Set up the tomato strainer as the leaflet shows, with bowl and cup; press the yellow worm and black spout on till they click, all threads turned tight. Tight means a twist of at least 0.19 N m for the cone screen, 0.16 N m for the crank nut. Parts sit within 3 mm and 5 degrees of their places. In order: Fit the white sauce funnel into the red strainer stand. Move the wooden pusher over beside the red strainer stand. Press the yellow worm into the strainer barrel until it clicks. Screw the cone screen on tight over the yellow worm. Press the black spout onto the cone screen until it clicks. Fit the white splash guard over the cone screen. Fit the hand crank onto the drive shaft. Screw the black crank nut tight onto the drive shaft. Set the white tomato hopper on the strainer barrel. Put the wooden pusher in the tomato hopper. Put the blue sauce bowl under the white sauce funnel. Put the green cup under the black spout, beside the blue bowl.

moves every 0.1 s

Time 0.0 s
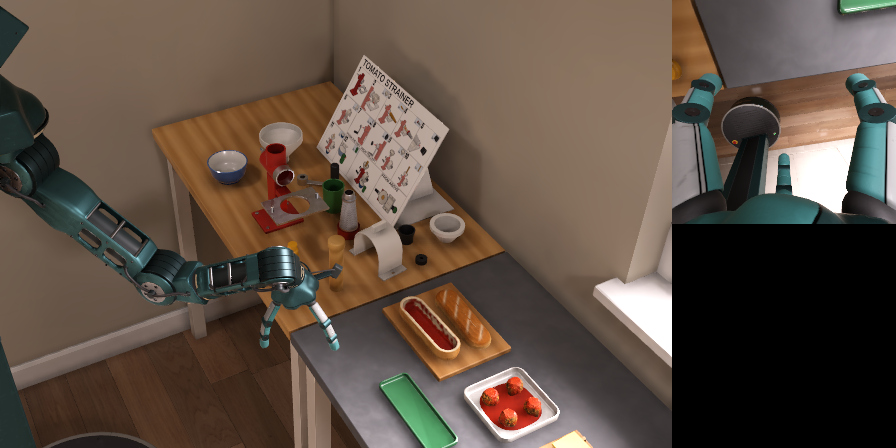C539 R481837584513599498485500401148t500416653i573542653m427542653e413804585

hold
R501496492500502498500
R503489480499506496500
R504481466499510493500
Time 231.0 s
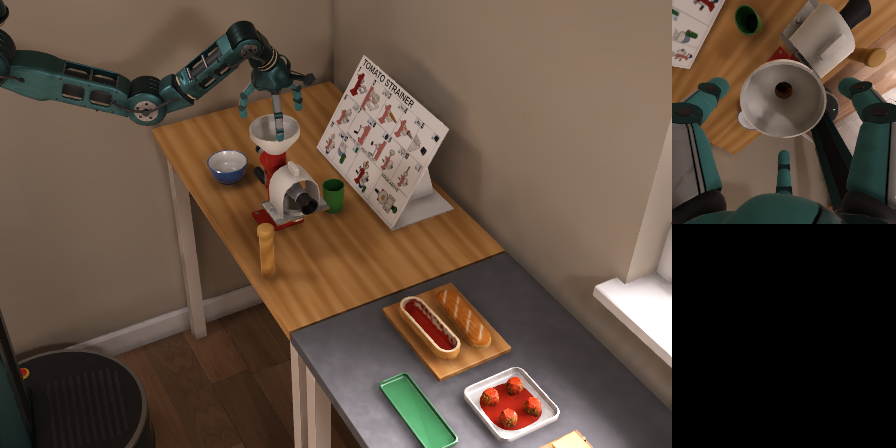C539 R460790711500600501428501430136t500424652i566538653m434538653e391767690

R500495485500502499500t500507500i496498500m503498500
R501491468500505499500t500513500i491495500m508495500
R503494451500507499500t500513500i490494500m509495500
R504501441500508498500i490494500m509495500
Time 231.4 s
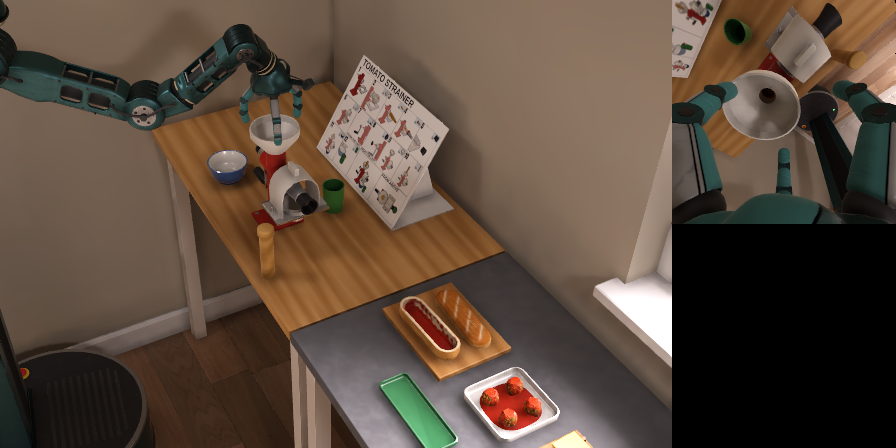C539 R461788698502600501424502435118t500435652i559534653m441534653e392767683

R502516439499508499500i490494500m509495500
R499530443497508501500t500503500i490494500m509495500
R496540450495508504500t500504500i490494500m509495500
R494546457495507507500t500507500i490494500m509495500
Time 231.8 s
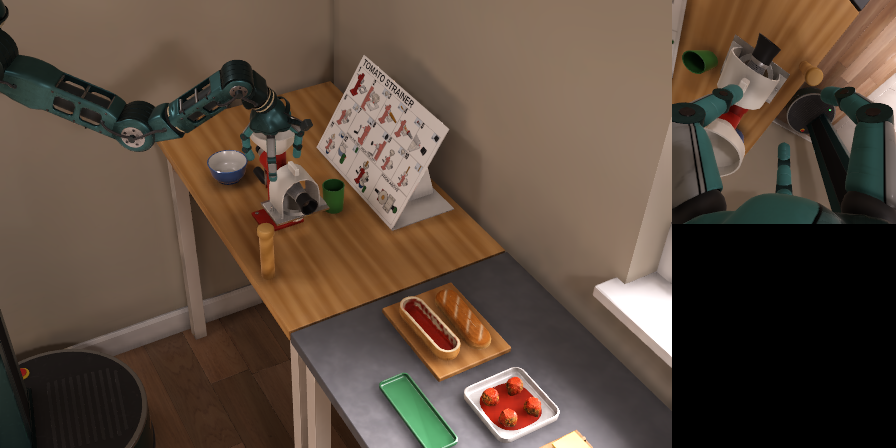C539 R461799673500600497416499445098t500440652i547527653m451528653e389773671

R492550465495506509500t500508500i490494500m510494500
R492551472496505509500t500508500i495497500m510494500
R493540480497504507500t500508500i496497500m504497500
R494527487499503505500t500509500i497498500m505497500
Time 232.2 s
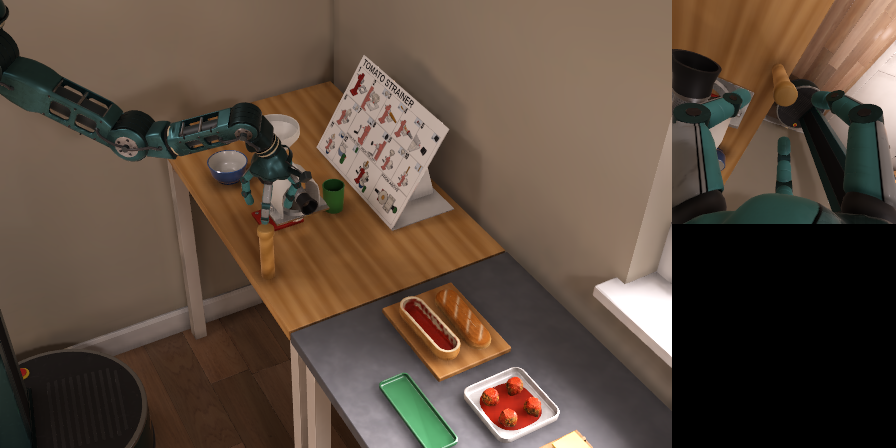C539 R458820660487599492413485452077t500449652i539522653m461523653e387775667

R497513494t500504500i494496499m506497499
Rt500517497i477486493m524486493
Rt500503500i499500500m501499500
Rt500511498i491495497m509495497
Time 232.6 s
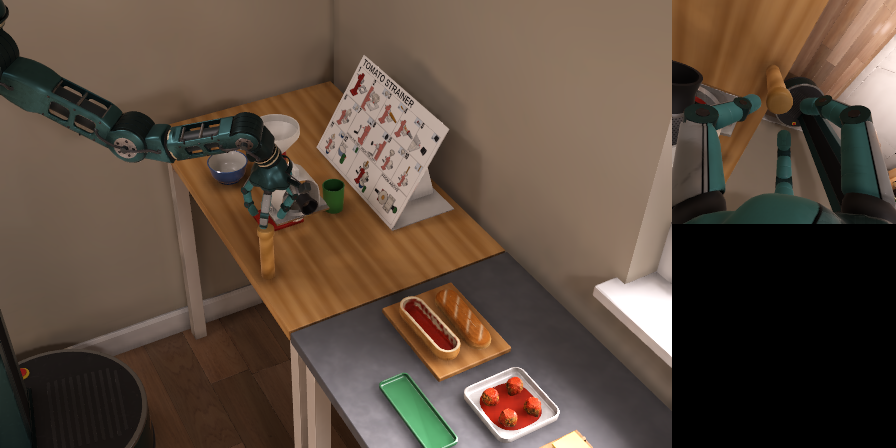C539 R457823658485599492413483453046t500463651i524514650m475514650e387775666

R500500500t500496502i511507503m489506503
Rt500497501
hold
Rt500498500
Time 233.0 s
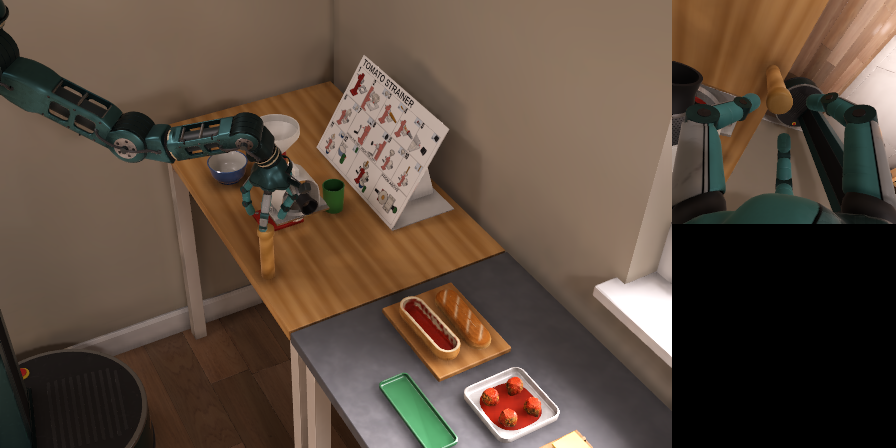C539 R457823658485599492413483453064t500459653i534520652m466520653e386775666

hold
hold
R500510501
R500519502499500500500
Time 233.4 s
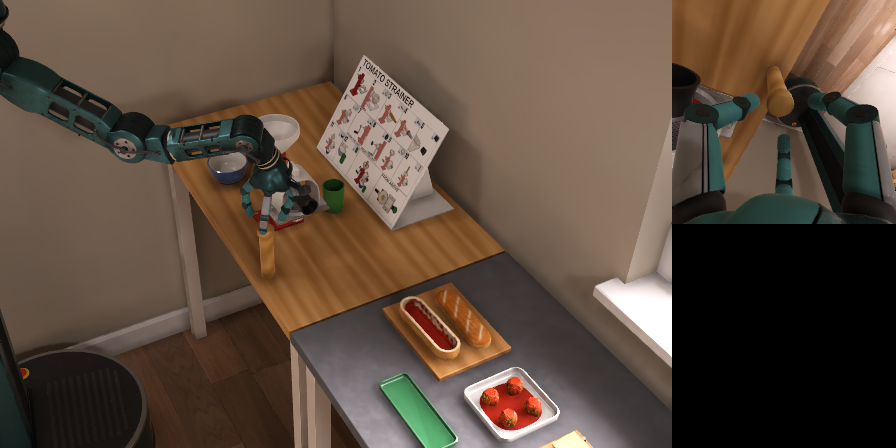C539 R457826658485599492413483454066t500459652i535520653m465520653e386776666

R500522502
R500519501
R500517500
R500515500
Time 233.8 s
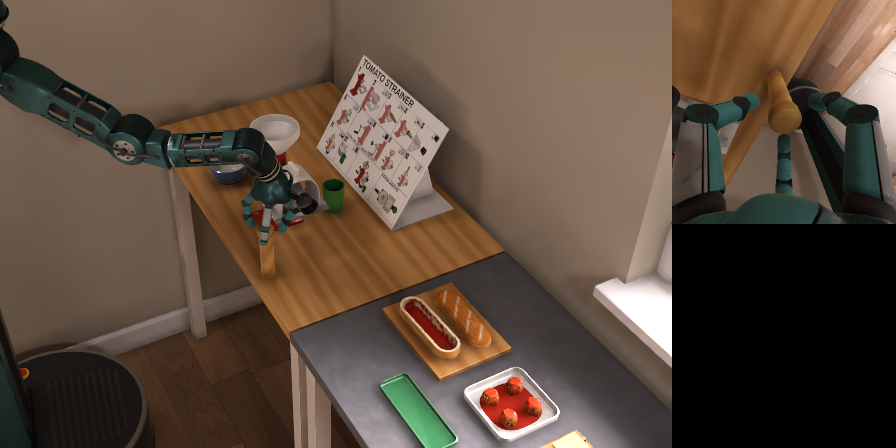C539 R457834659485598491413482454066t500459652i535520653m465520653e385777667

R500513500
R500510500
R500506500
hold
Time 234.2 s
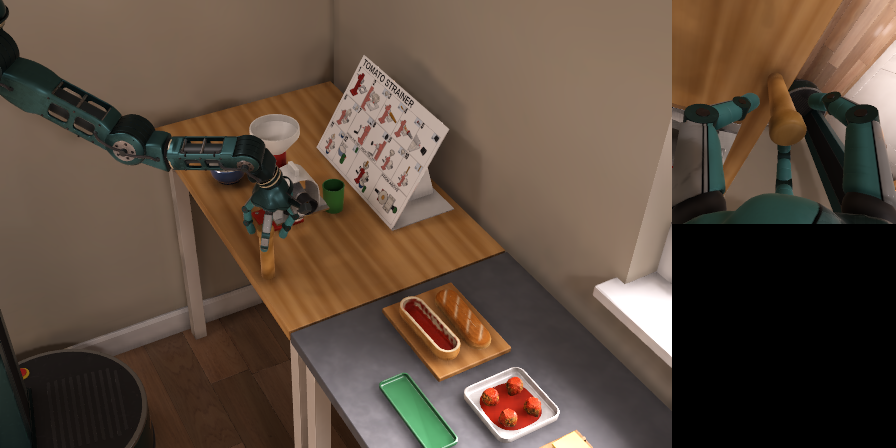C539 R457838659485598491413483454066t500459652i535520653m465520653e385777667

hold
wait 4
Rt500506500i495497500m506497500
Rt500511500i490494500m510494500
Rt500512500i489494500m511494500
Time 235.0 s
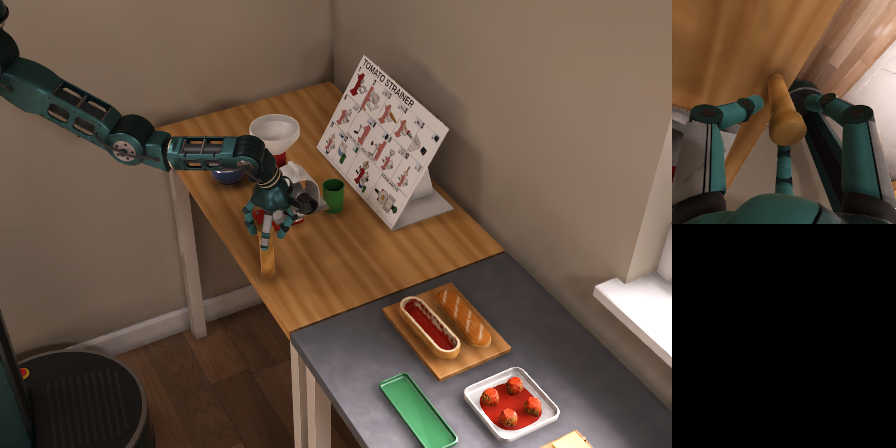C539 R457838659485598491413483454052t500466653i530517653m471517653e385778667

Rt500512500i489494500m511493500
Rt500512500i490494500m510494500
Rt500506498i492496497m508495497
Rt500501500i498499500m502499500
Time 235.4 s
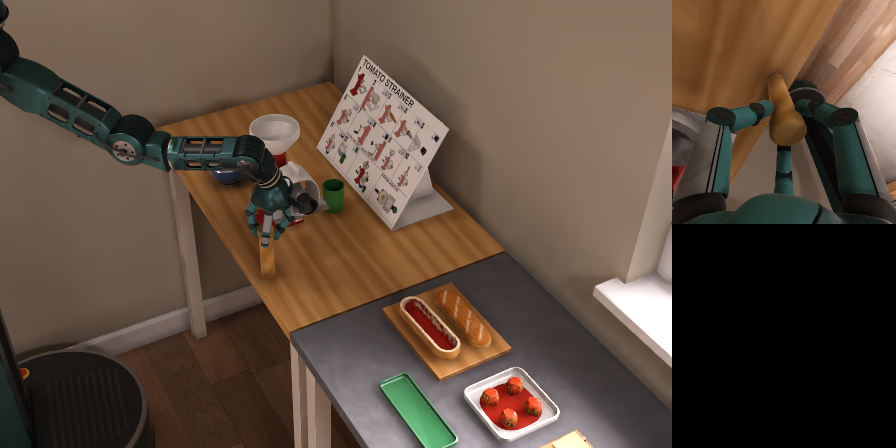C539 R457838659485598491413483454030t500476652i520512652m480512653e385778667

Rt500505498i493496497m508496497
Rt500514495i484491493m517490492
Rt500521490i475485485m526485484
Rt500522490i474485484m527484483
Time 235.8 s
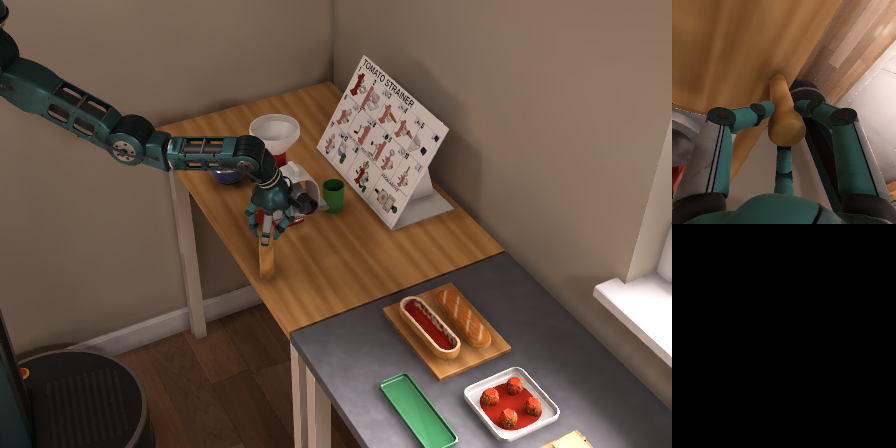C539 R457838659485598491413483454027t500478652i519511652m481511652e385778667

hold
R500494500
R500484500t500520490
R500478500
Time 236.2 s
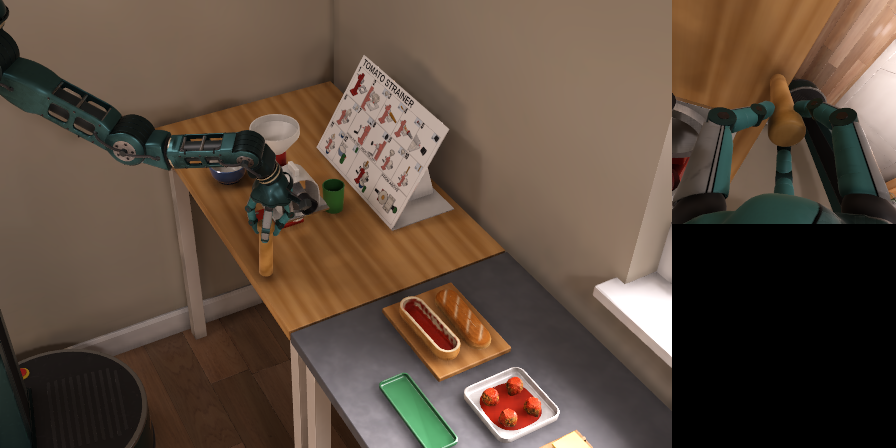C539 R457834659485599491413483454027t500479652i519511652m481511652e385778667

R499477500
R499482500
R500491500
hold
